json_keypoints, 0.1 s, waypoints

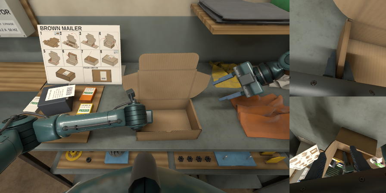R 496 -285 150, 20 67 -71, -82 -29 -50, 56. L 458 30 25, 55 2 -83, 4 -100 0, 9. Base. Head 0 46. Camera 108 0 515, 70 0 -72, 0 -100 0
{"right": {"points": [471.5, -365.8, 235.7, 526.7, -274.6, 168.9, 464.8, -296.2, 131.1]}, "left": {"points": [391.3, 27.5, 124.8, 458.5, 15.5, 24.9, 457.3, 44.9, 25.0]}, "base": [0.0, 0.0, 0.000], "head": [0.000, 0.799]}

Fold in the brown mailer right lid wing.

{"right": {"points": [509.2, -367.7, 236.4, 577.9, -283.3, 173.3, 511.3, -289.7, 137.7]}, "left": {"points": [392.3, 28.6, 115.1, 460.6, 17.9, 16.0, 459.0, 45.9, 15.8]}, "base": [-0.3, 0.4, 0.000], "head": [0.002, 0.798]}
